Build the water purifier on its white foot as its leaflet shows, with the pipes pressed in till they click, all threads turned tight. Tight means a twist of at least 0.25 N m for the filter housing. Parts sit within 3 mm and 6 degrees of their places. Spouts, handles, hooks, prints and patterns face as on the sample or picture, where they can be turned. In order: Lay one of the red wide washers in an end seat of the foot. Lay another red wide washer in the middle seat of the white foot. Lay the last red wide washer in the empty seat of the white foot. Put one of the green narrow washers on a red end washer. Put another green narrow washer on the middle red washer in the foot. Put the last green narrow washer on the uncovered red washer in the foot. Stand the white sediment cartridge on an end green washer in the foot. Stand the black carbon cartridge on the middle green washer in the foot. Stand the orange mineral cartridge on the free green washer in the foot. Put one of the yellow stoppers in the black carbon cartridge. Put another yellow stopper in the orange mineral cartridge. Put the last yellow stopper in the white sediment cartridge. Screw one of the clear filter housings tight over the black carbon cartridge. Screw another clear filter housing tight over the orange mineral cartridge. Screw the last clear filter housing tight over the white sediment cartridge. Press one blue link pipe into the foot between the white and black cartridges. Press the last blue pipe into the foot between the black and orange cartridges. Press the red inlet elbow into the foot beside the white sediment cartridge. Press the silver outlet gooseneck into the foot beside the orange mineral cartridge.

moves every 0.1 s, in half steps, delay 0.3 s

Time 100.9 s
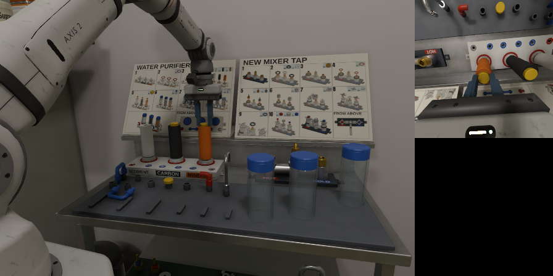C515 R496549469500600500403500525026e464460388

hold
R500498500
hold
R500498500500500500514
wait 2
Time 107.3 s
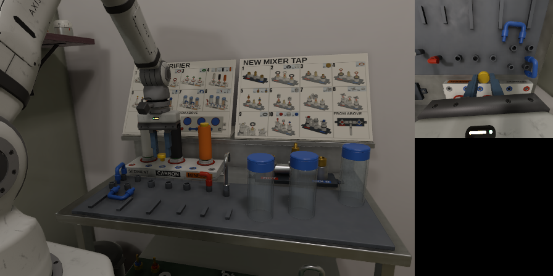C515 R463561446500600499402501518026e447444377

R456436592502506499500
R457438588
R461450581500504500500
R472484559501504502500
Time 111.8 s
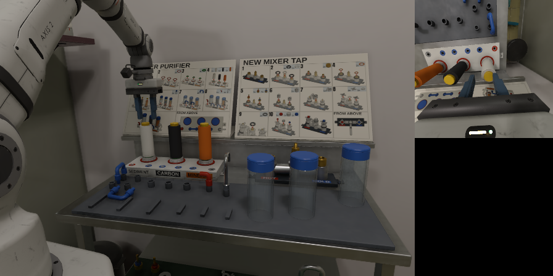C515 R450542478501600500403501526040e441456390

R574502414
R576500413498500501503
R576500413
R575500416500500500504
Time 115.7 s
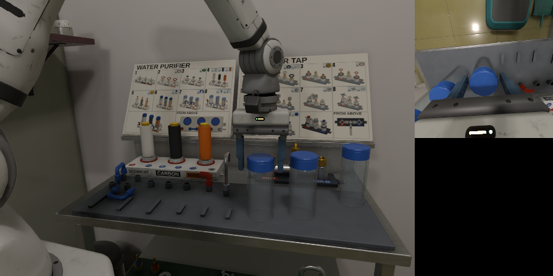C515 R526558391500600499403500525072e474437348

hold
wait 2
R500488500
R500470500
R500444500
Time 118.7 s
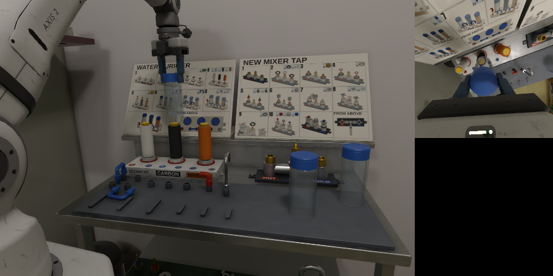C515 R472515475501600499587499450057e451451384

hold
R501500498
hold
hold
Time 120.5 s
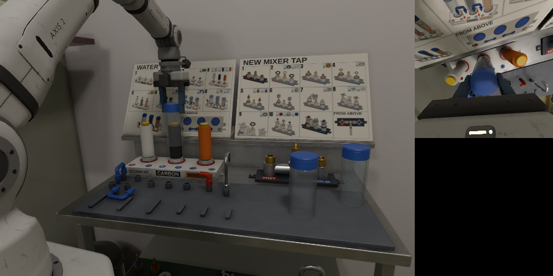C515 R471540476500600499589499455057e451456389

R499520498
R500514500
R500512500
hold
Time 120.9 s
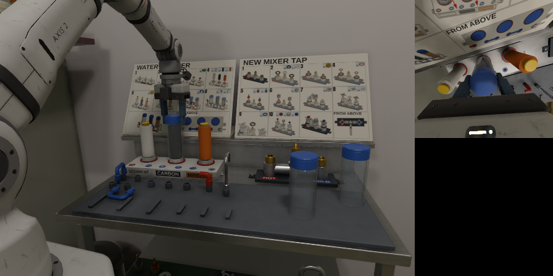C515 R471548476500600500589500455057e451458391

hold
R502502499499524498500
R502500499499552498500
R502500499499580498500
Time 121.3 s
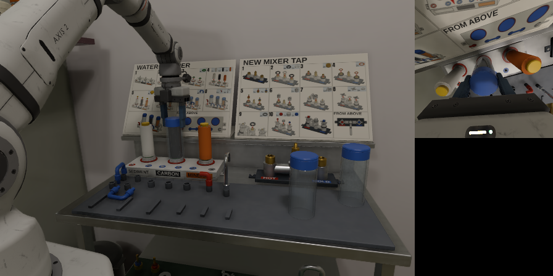C515 R471550476500600499589500455057e452459391

R502500499499600498500
R502500499499610498500
R502500499499612498500
R502500499499610498500
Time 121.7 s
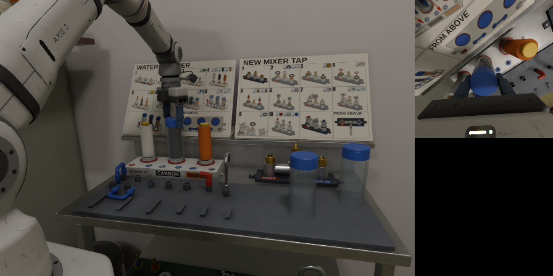C515 R471550476500600499561500421057e452459391

R502500499500610500500
R502500499500612500500
R502500499500612500500
R502500499500612500500
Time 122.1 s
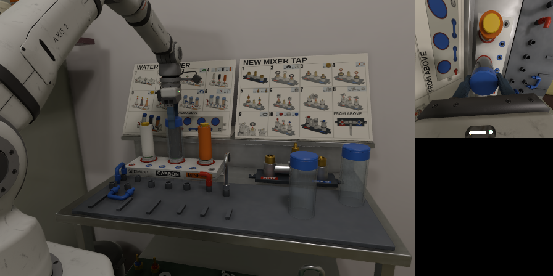C515 R471550476500600500484500401057e452459391

R502500499500610500500
R502500499500610500500
R502500499500612500500
R502500499500612500500
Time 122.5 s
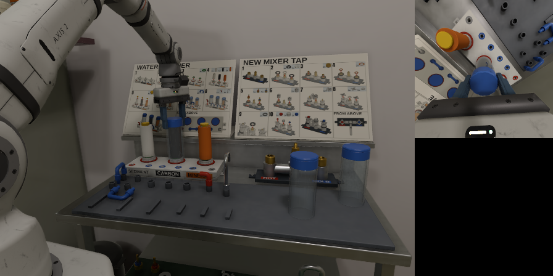C515 R471550476501600500411500454057e451459391

R502500499500612500500
R502500499500612500500
R500500500500610500500
R500500500500610500500
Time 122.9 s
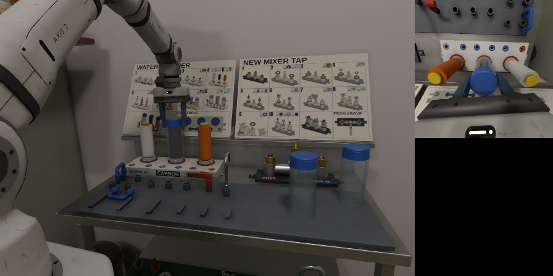C515 R471550476501600500403501524057e451459391

R500500500502612499500
R500500500502612499500
R500500500502610499500
R500500500502610499500
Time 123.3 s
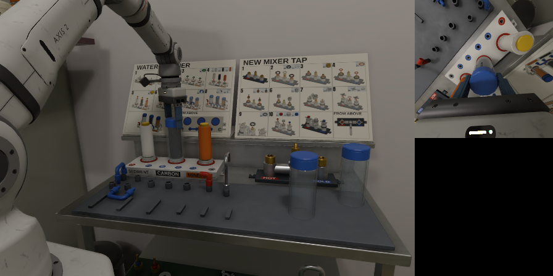C515 R471551476501600499452501587057e451459391

R500500500502612499500
R500500500502612499500
R500500500502612499500
R500500500502612499500
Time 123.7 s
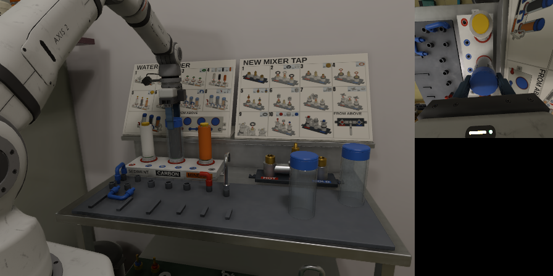C515 R471551476501600499531501595057e451459392

R502500499502608499500
R502500501502590499500
R502500501501566498500
R502500501501536498500
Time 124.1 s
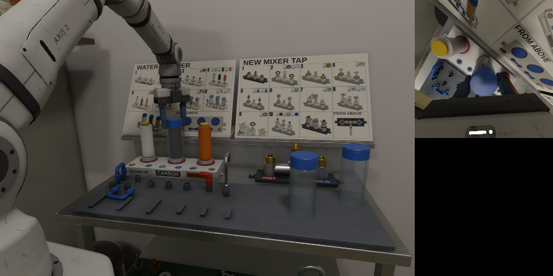C515 R471551476500600499591500541057e452459392

hold
hold
R502500501500500500510
hold
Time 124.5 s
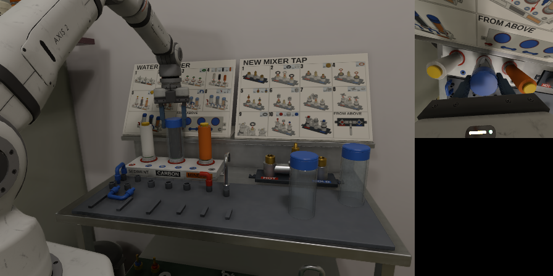C515 R471551476500600499600500502057e452459392

hold
hold
R498500499500494500500
R499500498500474500500
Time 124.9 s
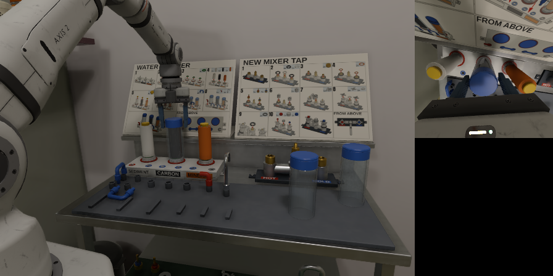C515 R471551476500600499600500501067e452460392

R499500498502450499500
R500500500502422499500
R500498500500402500500
R500498500500392500500
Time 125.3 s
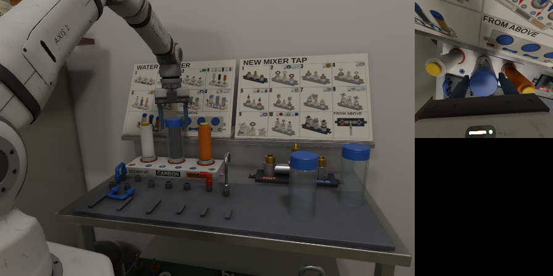C515 R471551476500600499599500514067e452460392

R500500500500388500500
R500500500500388500500
R500500500500390500500
R500500500500390500500
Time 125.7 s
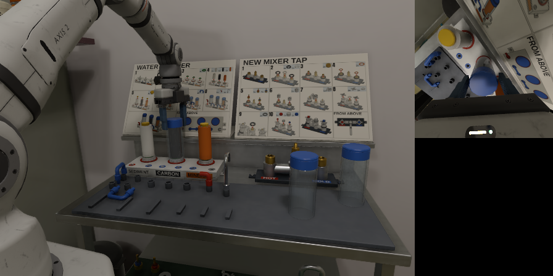C515 R471551476500600499556500583067e452459391

R499498498500388500500
R499498498500388500500
R500500500500390500500
R500500500500390500500
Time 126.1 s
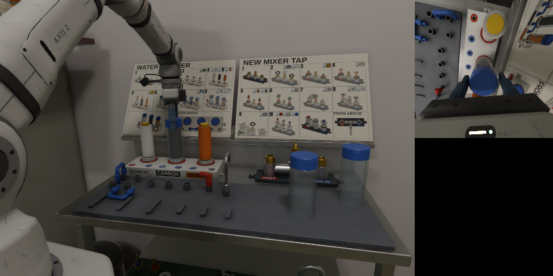C515 R471551476500600499488501599067e452459392

R500500500500388500500
R500498500500388500500
R500498500500390500500
R500500500500390500500
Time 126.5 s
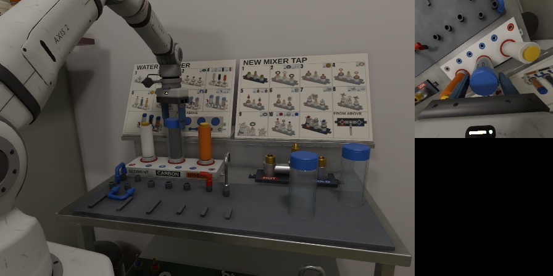C515 R471551476500600499419501558067e452459392

R499500498500388500500
R499500498500388500500
R500500500500390500500
R500500500500390500500
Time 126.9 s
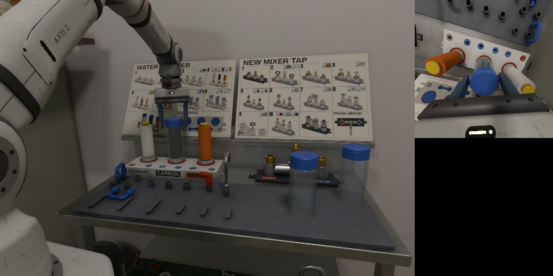C515 R471551476500600499402500480067e452459392

R500500500500388500500
R499498498500388500500
R500498500500390500500
R500500500500390500500
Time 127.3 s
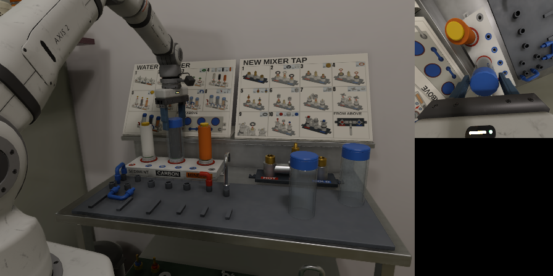C515 R471551476500600499448499415067e452459392

R500500500500388500500
R499500498500388500500
R500500500500392500500
R500500500500410500500
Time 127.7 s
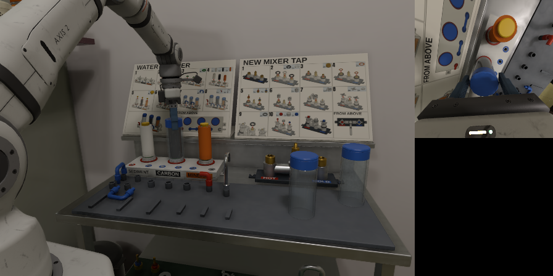C515 R471551476500600499537499407067e452460392

R500500500501434502480
R499498498501464502500
hold
hold
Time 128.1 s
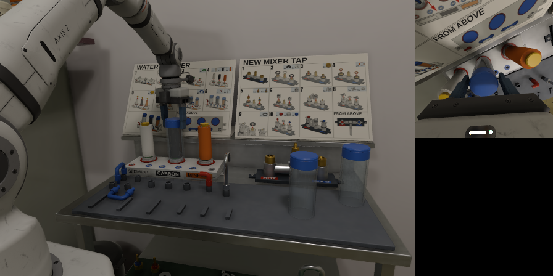C515 R471551476501600499584499446067e452460392

R502500499500506500500
R502500499500528500500
R502500499500558500500
R502500499499586498500
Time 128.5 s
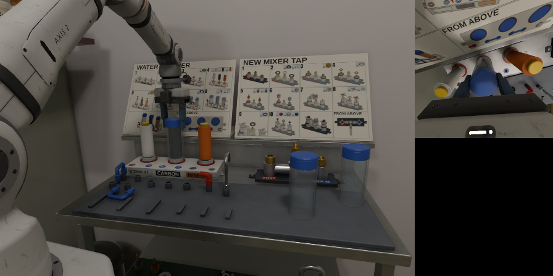C515 R471551476500600499589500455057e452459392

R502500499499606498500
R500500500499614498500
R500500500499616498500
R500500500499616498500
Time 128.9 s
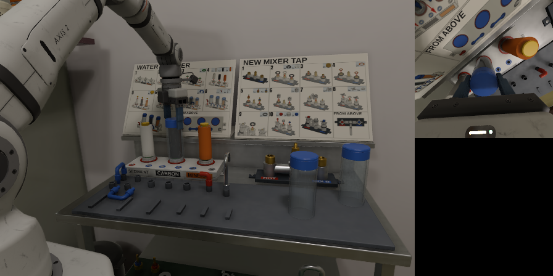C515 R471551476500600499557500418057e452460392

R500500500500616500500
R500500500500616500500
R500500500498616501500
R500500500498616501500
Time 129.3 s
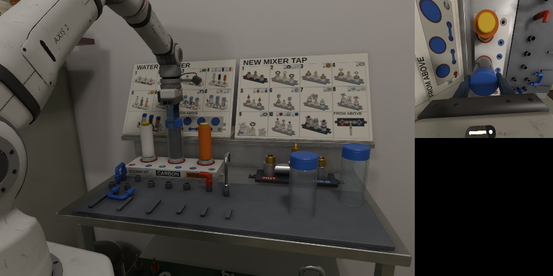C515 R471551476500600500476500403057e452459392

R500500500498616501500
R500500500498616501500
R500500500498616501500
R500500500498616501500
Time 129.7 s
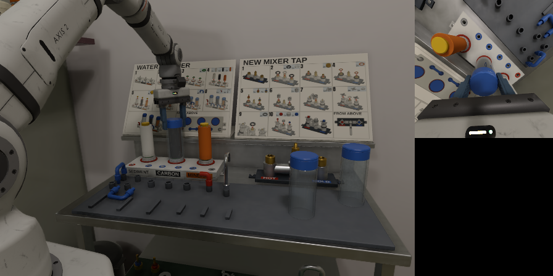C515 R471551476500600500411500455057e452459391

R502500499501616502500
R502500501501616502500
R502500501501616502500
R502500501501616502500
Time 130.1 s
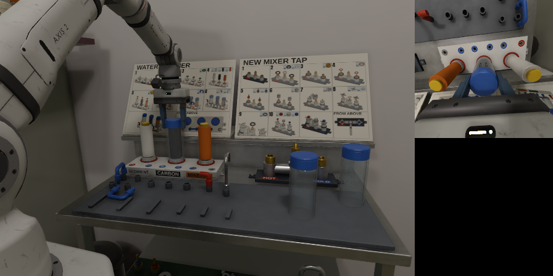C515 R471551476501600500408501538057e451459391

R502500499501616502500
R502500499501616502500
R502500499501616502500
R502500499501616502500
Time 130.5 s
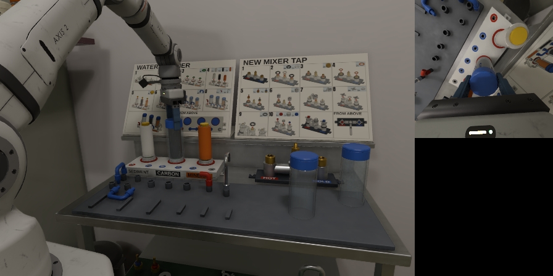C515 R471552476501600499468501595057e451459392

R502500499501612502500
R502500499502596499500
R502500499502576499500
R502500499502544499500
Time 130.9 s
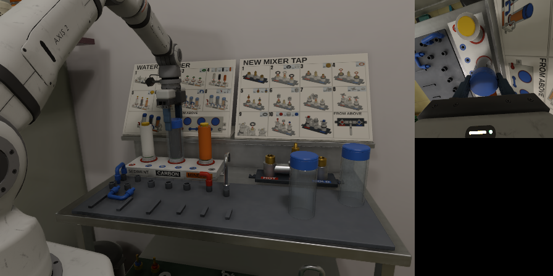C515 R471552476501600499551501586057e451460392

hold
hold
hold
R502500499502500499510
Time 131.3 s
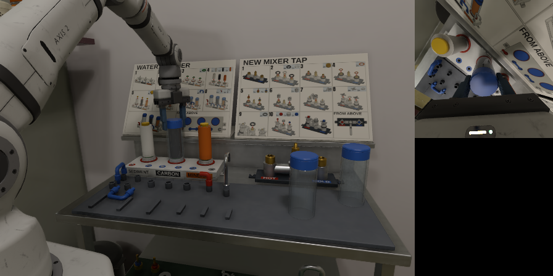C515 R471552476500600499584500555057e452460392

hold
hold
hold
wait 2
R500498500500484500500
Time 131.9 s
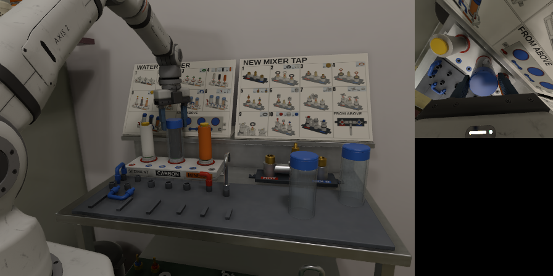C515 R471552476501600499584500554067e452460392

R500498500500456500500
R500500500500428500500
R500500500500404500500
R500500500500390500500
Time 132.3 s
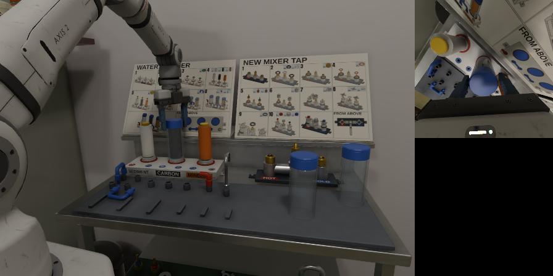C515 R471552476501600500581500558067e452459392

R500498500500384500500
R499498498500384500500
R499500498500384500500
R500500500500384500500
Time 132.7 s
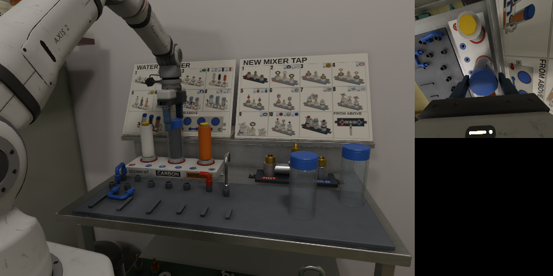C515 R471552476501600500529500596067e452459392

R500500500500384500500
R500498500500384500500
R500498500500384500500
R500500500500384500500
